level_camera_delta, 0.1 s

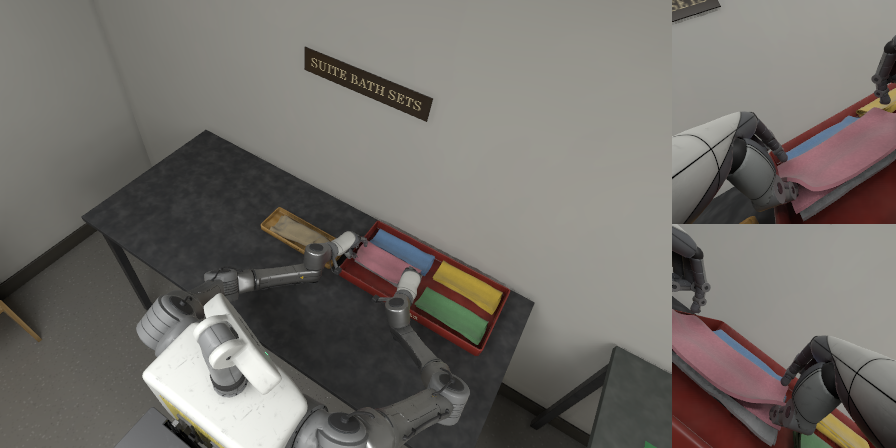R 344 1364 878, 24 83 50, 36 -56 75, 18, tips 15 27 134, 16 76 135, 7 47 80, -11 43 71. L 175 1364 1010, 52 81 27, -55 56 -62, 18, tips 15 -27 134, 16 -75 135, 7 -46 78, -11 -43 71. Base. Camera 1433, 4 77 64, 100 -6 0

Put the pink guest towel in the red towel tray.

R498497497500500500499t501501500i501499500m500500500r500499500 L497497496500500500498t501499500i500501500m500499502r500500500 B500500500
